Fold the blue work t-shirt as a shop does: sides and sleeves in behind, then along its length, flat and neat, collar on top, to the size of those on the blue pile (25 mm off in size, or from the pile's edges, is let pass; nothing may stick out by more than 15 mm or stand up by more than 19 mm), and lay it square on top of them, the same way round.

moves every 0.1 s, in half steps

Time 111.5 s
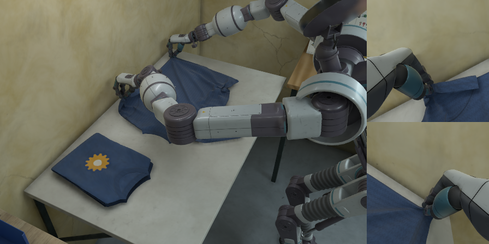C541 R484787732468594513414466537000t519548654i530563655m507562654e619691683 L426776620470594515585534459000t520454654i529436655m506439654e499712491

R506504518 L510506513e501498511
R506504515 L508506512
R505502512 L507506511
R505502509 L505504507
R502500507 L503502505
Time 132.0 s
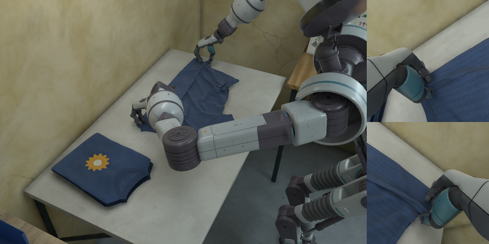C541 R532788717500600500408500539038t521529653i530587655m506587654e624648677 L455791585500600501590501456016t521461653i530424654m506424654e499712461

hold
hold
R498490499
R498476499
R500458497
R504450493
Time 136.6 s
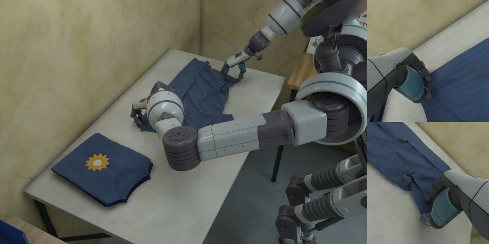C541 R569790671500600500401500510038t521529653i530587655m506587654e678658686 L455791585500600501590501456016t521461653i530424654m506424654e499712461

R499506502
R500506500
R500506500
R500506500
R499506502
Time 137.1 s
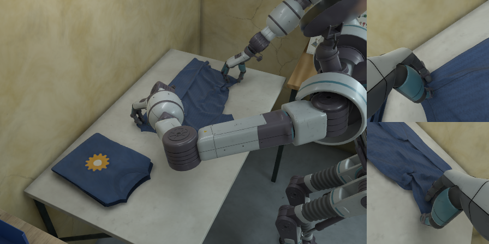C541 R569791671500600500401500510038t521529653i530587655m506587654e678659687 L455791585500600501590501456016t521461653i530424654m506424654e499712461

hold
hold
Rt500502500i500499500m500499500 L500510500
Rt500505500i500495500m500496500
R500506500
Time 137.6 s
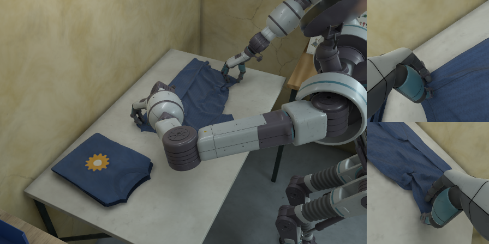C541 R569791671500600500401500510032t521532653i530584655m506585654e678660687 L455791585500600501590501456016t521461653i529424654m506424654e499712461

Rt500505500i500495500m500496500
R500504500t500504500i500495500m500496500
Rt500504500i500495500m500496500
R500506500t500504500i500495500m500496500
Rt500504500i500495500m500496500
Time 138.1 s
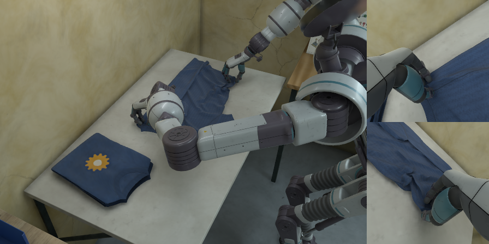C541 R569791671500600500401500510020t522538653i530577655m506579654e678660687 L455791585500600501590501456016t521461653i529424654m506424654e499712461

Rt500504500i500495500m500496500
Rt500504500i500495500m500496500
Rt500504500i500495500m500496500
Rt500504500i500495500m500496500
Rt500504500i500495500m500496500
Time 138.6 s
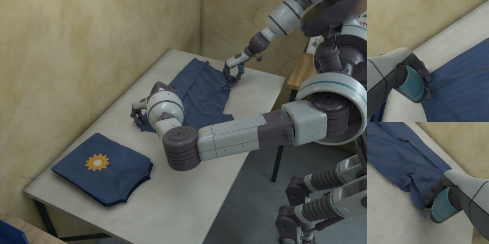C541 R569791671500600500401500510007t522544653i530570655m506572654e678660687 L455791585500600501590501456016t521461653i529424654m506424654e499712461

Rt499505500i500495500m500496500
Rt499505500i500495500m500496500
Rt500505500i500494500m500496500
Rt500505499i500494499m500496500
R502506501t500507499i500499499m500495500
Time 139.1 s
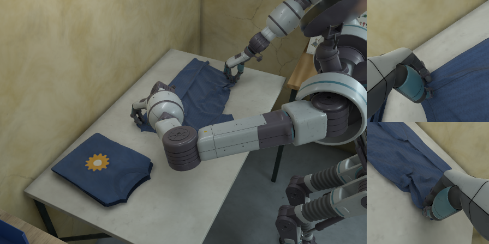C541 R569791671500600500401500510000t521546654i530565656m506568655e678660687 L455791585500600501590501456016t521461653i529424654m506424654e499712461

Rt500503499m500495500
Rm500494499
Rt500508497i500494498m500497498
Rt502520494i500487496m500495497
Rt503530488i499481492m501492495
Rt504533487i499479491m501490495
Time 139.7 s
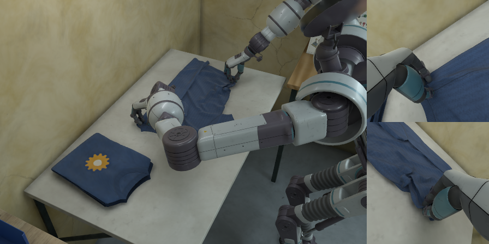C541 R569791671500600500401500510000t522548654i530566655m506566655e678660687 L455791585500600501590501456016t521461653i529424654m506424654e499712461

hold
R499504502
Rt505533486
R499506502
hold
hold
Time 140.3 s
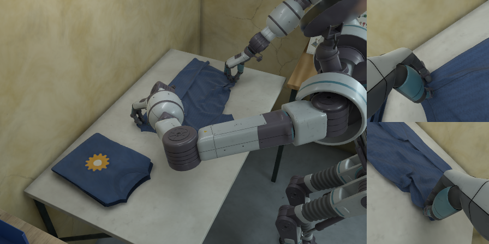C541 R569791671500600500401500510000t520548654i525566655m506564654e678660687 L455791585500600501590501456016t521461653i529424654m506424654e499712461

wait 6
R500504503500502500500
R503500505
R506496505500502500500
R506494505500504500500
R506492505
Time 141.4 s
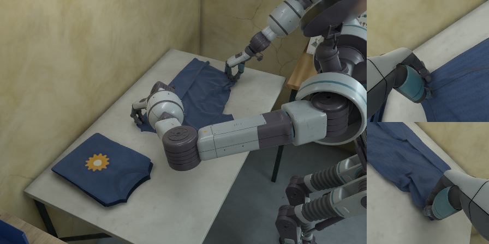C541 R570790672500600500401500512000t520548654i525566655m506564654e680660686 L454791585500600501590501456016t521461653i529424654m506424654e499712461

R505490507500504500500
R505490507
R506492505500504500500
R506494505
R506494505500504500500
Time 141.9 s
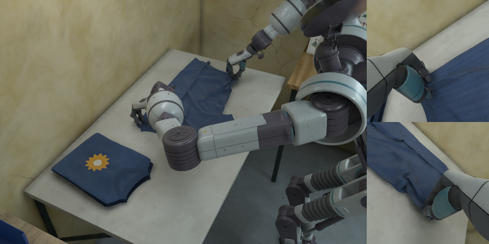C541 R572788673500600500401500515000t521548654i525566655m506564654e683658685 L454791585500600501590501456016t521461653i529424654m506424654e499712461

R508494506
R508494506500504500500
R506494508500504500500
R508496506500504497500
R508496506501504498500
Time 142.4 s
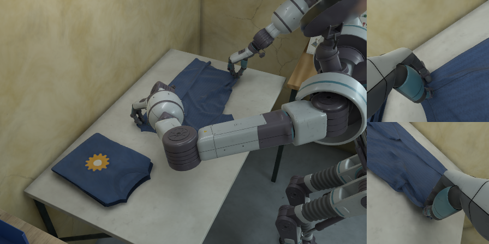C541 R574786675500600500402500518000t521548654i525566655m506564654e685657685 L455791585500600501590501456016t521461653i529424654m506424654e499712461

R508498506500504500500
R511502509500506500500
R509500511
R509502508500504500500
R509502508500504500500
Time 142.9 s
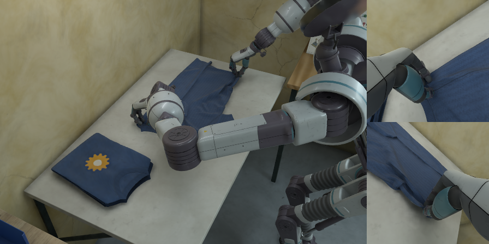C541 R576786676500600500402500521000t521548654i525566655m506564654e688658684 L455791585500600501590501456016t521461653i529424654m506424654e499712461

R509500508500504500500
R509500508500504500500
R509502508500504500500
R509502508500504500500
R509502508501504498500
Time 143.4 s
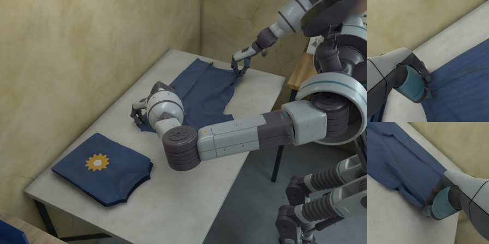C541 R579786678499600500403499525000t521548654i525566655m506564654e692659684 L454791585500600501590501456016t521461653i529424654m506424654e499712461

R509500508501504498500
R509500508500504500500
R509502508500504500500
R509502508500504500500
R509502508498504499500
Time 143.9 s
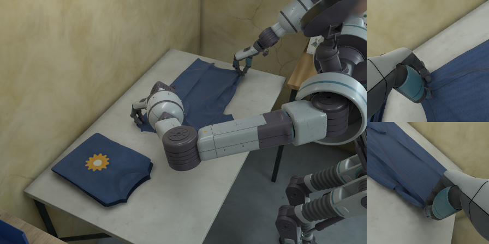C541 R581786680500600500404500528000t521548654i525566655m506564654e695659683 L455791585500600501590501456016t521461653i529424654m506424654e499712461

R509500508498504499500
R509500508500504500500
R510502506500504500500
R510502506500504500500
R509500508501504498500
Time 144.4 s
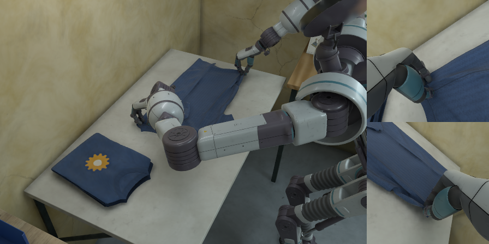C541 R584786682500600500405500532000t521548654i525566655m506564654e697658682 L455791585500600501590501456016t521461653i529424654m506424654e499712461

R509502508501504498500
R509500508500504500500
R510502506500504500500
R509502508500504500500
R509502508
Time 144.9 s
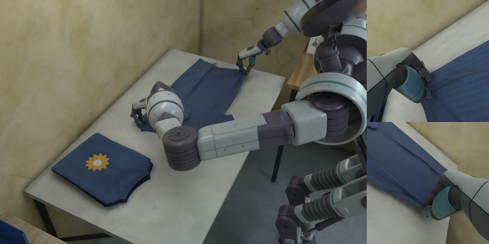C541 R587786684500600500406500535000t521548654i525566655m506564654e699659681 L455791585500600501590501456016t521461653i529424654m506424654e499712461

R509502508500504500500
R509500508
R510502506500504500500
R511502509501504498500
R510502506
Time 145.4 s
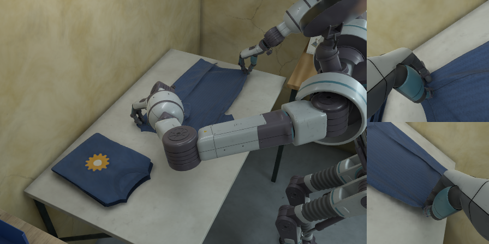C541 R589787685500600500407500538000t521548654i525566655m506564654e701658681 L455791585500600501590501456016t521461653i529424654m506424654e499712461

R509502508500504500500
R509502508
R508502506
hold
hold
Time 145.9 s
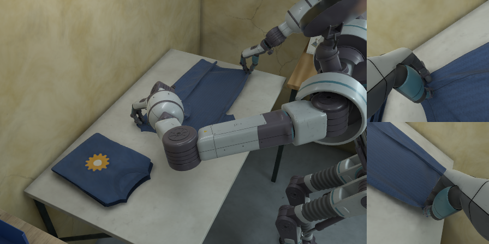C541 R591787687499600500408499539000t521548654i525566655m506564654e703658680 L455791585500600501590501456016t521461653i529424654m506424654e499712461

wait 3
L501502498
L501492498t500501500i500498501m500498501
L503478500t500504500i500495501m500495501
L504466501t500505500i500494500m500494500
L509470502498502499500m500495500
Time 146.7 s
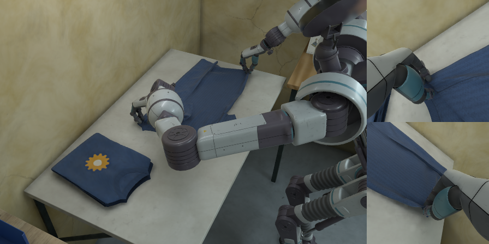C541 R591787687500600500408500539000t521548654i525566655m506564654e703658680 L455787585500600500590500456023t521464653i530420655m506420655e499710461

L516482503
L525496505500502500500t500501500
L535500508500502500500e499496502
L548504511500504500500
L555502515
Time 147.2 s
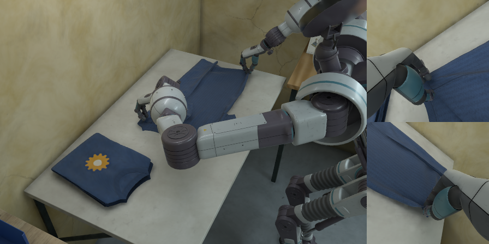C541 R591787687500600500408500539000t521548654i525566655m506564654e703658680 L462785587500600500589500454028t521466653i530418654m506418655e498709460

L561502515
L562502516500502500500
L564502514498504499500e499500510
L562504513498504499500e498500512
L558502509500504500500e499500507
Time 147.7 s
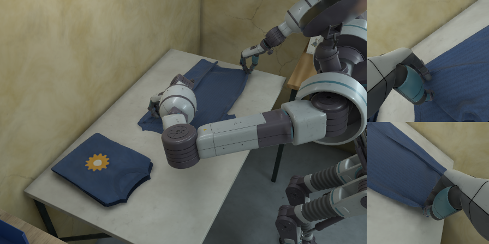C541 R591787687500600500408500539000t521548654i525566655m506564654e703658680 L477785591500600500588500452028t521466653i530418654m506418655e498710463

L556510505500504500500
L550512503500504500500
L548522501498504499500
L550520500498504499500
L551514498498504499500e502508501
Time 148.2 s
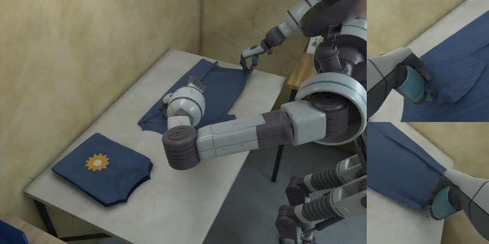C541 R591787687500600500408500539000t521548654i525566655m506564654e703658680 L490789591500600499586500449028t521466653i530418654m506418655e499714464

L551508496500504500500e500504500
L551502496500504500500e500502500
L553502493500504500500e501506498
L553500493500504500500e501504498
L555504491e501508498
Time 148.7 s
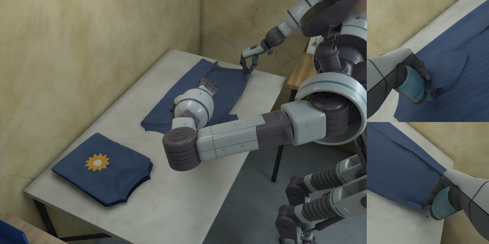C541 R591787687500600500408500539000t521548654i525566655m506564654e703658680 L503790590499600500584500446028t521466653i530418654m506418655e499715463

L555502491500504497500e501508498
L550500490e501506498
L549500489498504499500e500504500
L546494489500504500500e502502504
L545488490500504500500
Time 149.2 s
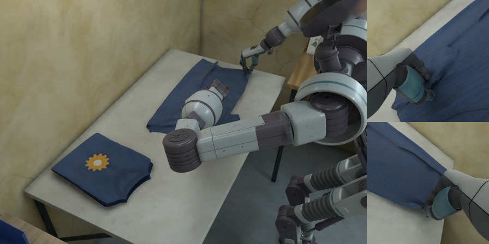C541 R591787687500600500408500539000t521548654i525566655m506564654e703658680 L516790587500600500583500444028t521466653i530417655m506417655e499716463

L542476491500504500500
L540470489
L535466493498502499500
L528470492498502499500e496482505
L521474494
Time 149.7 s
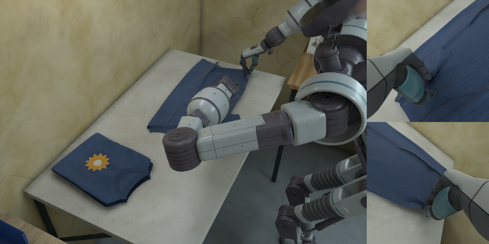C541 R591787687500600500408500539000t521548654i525566655m506564654e703658680 L525783585500600500581500442028t521466653i530417655m506417655e499715464

L514482496500502500500
L510490498
hold
hold
hold
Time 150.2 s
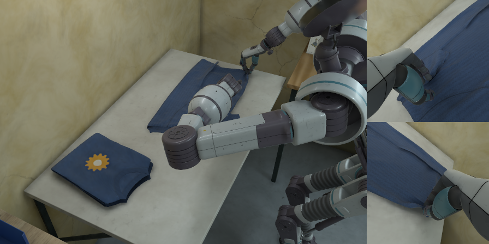C541 R591787687500600500408500539000t521548654i525566655m506564654e703658680 L527780584500600500581500441028t521466653i530417655m506417655e499713464

hold
R497500500 B499500500
R495500503 B497500500
R492500504 B495500500
R491500505 L500500500 B494500500
R486498507 B493500500
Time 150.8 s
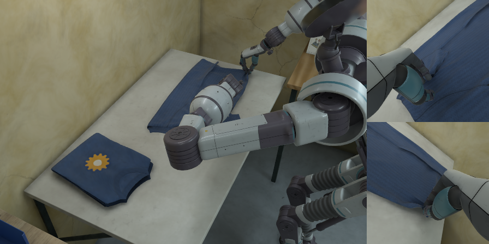C541 R591787687500600500408500539000t521548654i525566655m506564654e703658680 L529780583500600500581500441028t521466653i530417655m506417655e500713463

R485500508 B491500500
R481500510 B490500500
R481500510 B489500500
R478498510 B487500500
R477500512 B486500500
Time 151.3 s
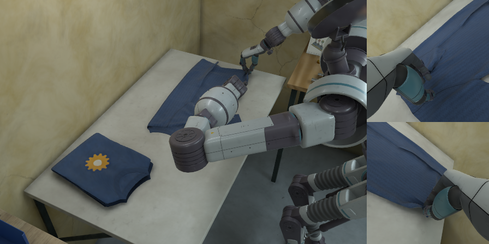C541 R591787687500600500408500539000t521548654i525566655m506564654e704660679 L534780581500600500581500441028t521466653i530417655m506417655e505713461

R473498514e475502508 B485500500
R473500514 B485500500
R470500514 B484500500
R472500515 B483500500
R469498515 B482500500
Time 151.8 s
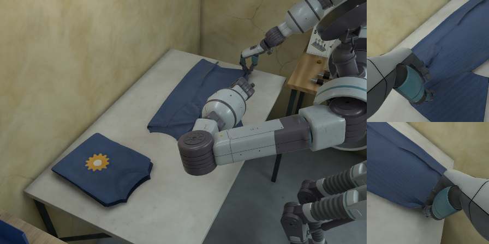C541 R591787687500600500408500539000t521548654i525566655m506564654e704660678 L541780577500600500581500441028t521466653i530417655m506417655e512713457

R469498515 B482500500
R469500515 B482500500
R467500517 B482500500
R467500517 B482500500
R467500517 B482500499
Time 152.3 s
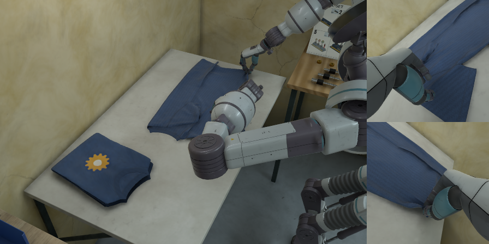C541 R591787687500600500408500539000t521548654i525566655m506564654e703659675 L549780573500600500581500441028t521466653i530417655m506417655e520713453

R469500515 B482500499
R469500515 B482500500
R470500514 B483500500
R472498515 B484500500
R473500514 B485500500
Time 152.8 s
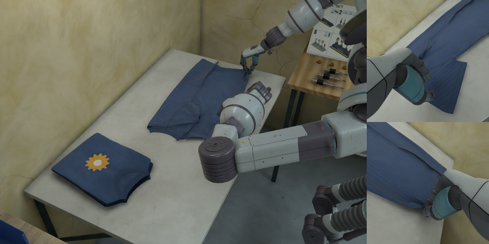C541 R591787687500600500408500539000t521548654i525566655m506564654e702657672 L557780570500600500581500441028t521466653i530417655m506417655e528713450

R474500512 B485500500
R477500512 B486500500
R478498510 B487500500
R481500510500502500500 B489500500
R482502509 B490500500
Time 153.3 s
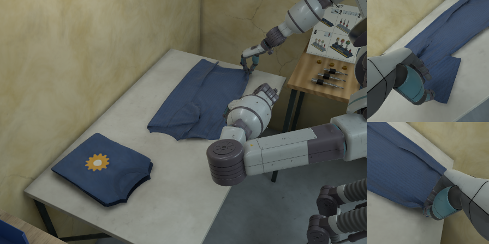C541 R592787687500600500408500540000t521548654i525566655m506564654e700656669 L563780567500600500581500441028t521466653i530417655m506417655e534713446

R484500510 B492500500
R486500507 B493500500
R491500505 B494500500
R492500504 B495500500
hold
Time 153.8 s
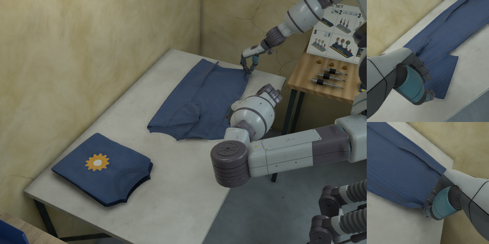C541 R592787687500600500408500540000t521548654i525566655m506564654e699655667 L566780565500600500581500441028t521466653i530417655m506417655e537713445

hold
hold
hold
hold
hold
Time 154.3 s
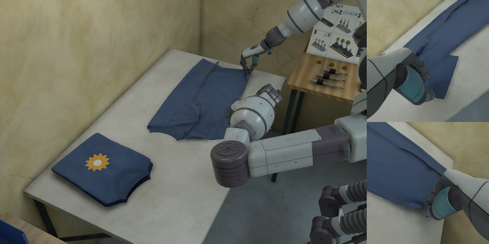C541 R591787687500600500408500540000t521548654i525566655m506564654e699655667 L565780565500600500581500441028t521466653i530417655m506417655e537713445

L513514500
L526528501500502500500
L533538501
L530534502502502501500
L521522500
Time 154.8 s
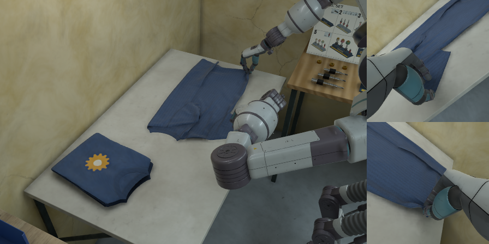C541 R592787687500600500408500540000t521548654i525566655m506564654e699655667 L571786566500600500580500440028t521466653i530417655m506417655e538718447

L508508499
hold
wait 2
L500502500
L500508500
L500510500
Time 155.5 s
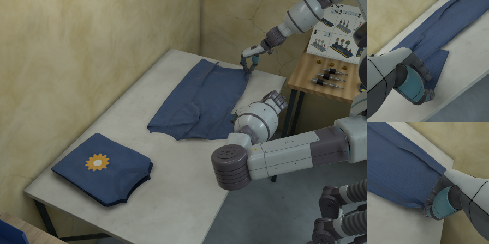C541 R592787687500600500408500540000t521548654i525566655m506564654e699655667 L572788566500600500580500440028t521466653i530417655m506417655e538720447

L500510500
L500506500
L500506500
L500506500
L500506500
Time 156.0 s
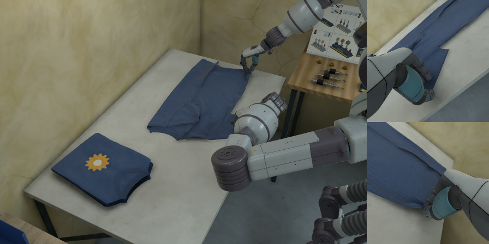C541 R592787687500600500408500540000t521548654i525566655m506564654e699655667 L572790566500600500580500440028t521466653i530417655m506417655e538721447

L500506500
L500506500
L500506500
L500506500
L500506500
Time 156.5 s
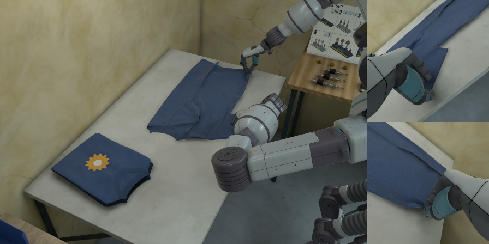C541 R592787687500600500408500540000t521548654i525566655m506564654e699655667 L572791566500600500580500440028t521466653i530418654m506418655e539722447

L500506500
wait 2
Lt500496500i500503500m500503500
Lt500494500i500504500m500505500
Li500504500m500505500
Lt500494500i500504500m500505500
Lt500495500i500504500m500505500
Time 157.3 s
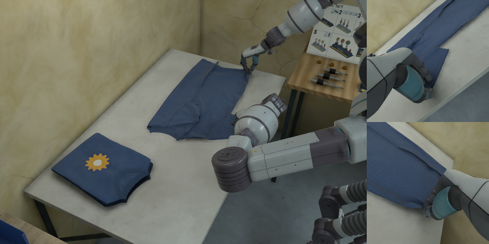C541 R592787687500600500408500540000t521548654i525566655m506564654e699655667 L572791566500600501580501440018t521461654i529422654m506423654e539722447

Lt500495500i500504500m500505500
Lt500494499i500504500m500505500
Lt500494499i500504500m500505500
Lt500494499i500504500m500505500
L501504498t500496500i500504500m500505500
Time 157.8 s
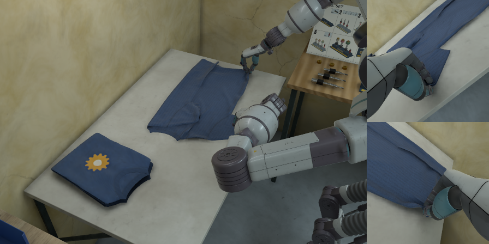C541 R592787687500600500408500540000t521548654i525566655m506564654e699655667 L572791566500600501580501440004t521454653i529428654m506431654e539722447

L501504498t500497500i500504500m500505500
Lt500497500i500504500m500505500
Lt500496500i501504500m500505500
L500506500t500496500i501505500m500505500
Lt500495500i500505500
